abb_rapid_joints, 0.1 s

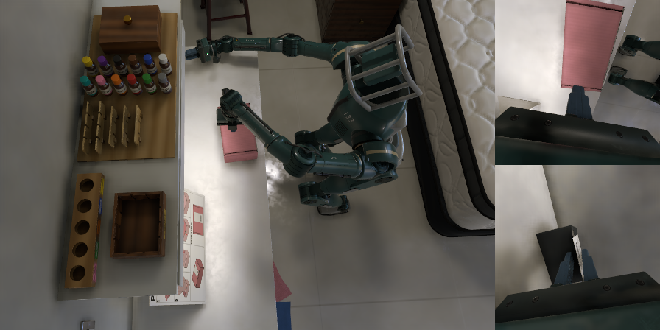R joints 54 36 -40 40 -26 24 -13, 761 -392 73, 96 29 -1, 1 0 100, 17. L joints 116 9 -106 60 119 -93 -41, 542 43 203, -1 -1 -100, -100 -1 1, 0. Torso joints 260. Base. Camera 524 692 1514, -2 -35 -93, -100 4 1
T_ROB_R: MoveAbsJ [54.4,36.1,-39.8,40.0,-26.3,24.4,-12.7], vmax, fine, tool0;
T_ROB_R: g_MoveTo 17.0;
T_ROB_L: MoveAbsJ [115.9,8.6,-106.2,59.6,118.7,-93.1,-41.5], vmax, fine, tool0;
T_ROB_L: g_MoveTo 0.0;
Set_torso [259.6];
Set_base [0.0,0.0,0.0];

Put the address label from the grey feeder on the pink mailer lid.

T_ROB_R: MoveAbsJ [54.5,36.1,-39.9,39.7,-26.3,24.7,-12.7], vmax, fine, tool0;
T_ROB_R: g_MoveTo 15.0;
Set_base [0.0,0.1,0.0];
